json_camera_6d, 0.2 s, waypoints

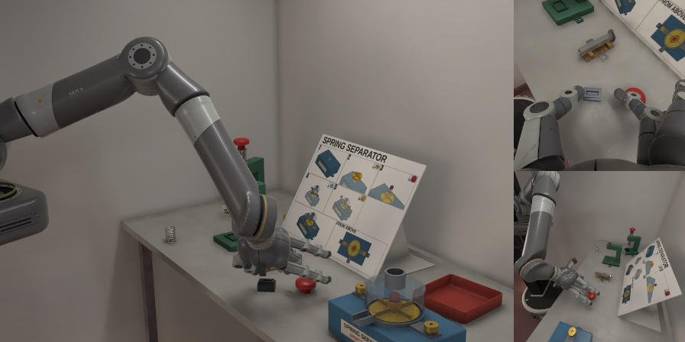R 32 223 1603, 14 49 86, 99 -2 -14, 52, tips 0 -39 176, 30 125 157, 0 37 178, -30 125 157. Base. Camera 1528, -3 -96 -27
{"arm": {"position": [0.032, 0.223, 1.603], "rotation": [0.051, -0.872, 0.487, 0.989, -0.023, -0.144], "gripper": 0.052, "thumb": [0.000, -0.039, 0.176], "index": [0.030, 0.125, 0.157], "middle": [0.000, 0.037, 0.178], "ring": [-0.030, 0.125, 0.157]}, "base": [0.000, 0.000, 0.000]}

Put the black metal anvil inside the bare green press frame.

{"arm": {"position": [0.023, 0.229, 1.606], "rotation": [0.060, -0.872, 0.485, 0.989, -0.013, -0.145], "gripper": 0.053, "thumb": [0.000, -0.039, 0.176], "index": [0.030, 0.125, 0.157], "middle": [0.000, 0.037, 0.178], "ring": [-0.030, 0.125, 0.157]}, "base": [0.000, 0.000, 0.000]}
